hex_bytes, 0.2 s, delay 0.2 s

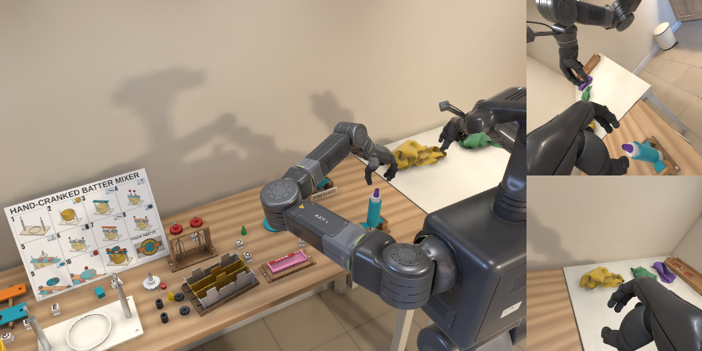R 556 770 1218, -27 95 17, 35 -7 93, 30, tips 15 24 124, 23 69 125, 6 69 126, -10 40 66, -21 39 60. L 319 798 1077, 2 99 15, -95 7 -31, 45, tips 15 -17 124, 24 -77 125, 6 -77 125, -10 -40 66, -21 -39 60. Base. Camera 1059, -2 58 81, 100 4 0

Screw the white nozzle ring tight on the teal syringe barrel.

7FC80B805800800800AF28008008008008008008008008008008008008008008008077FB7F6800800800881800800800800800800800800800800800800800800800800800800
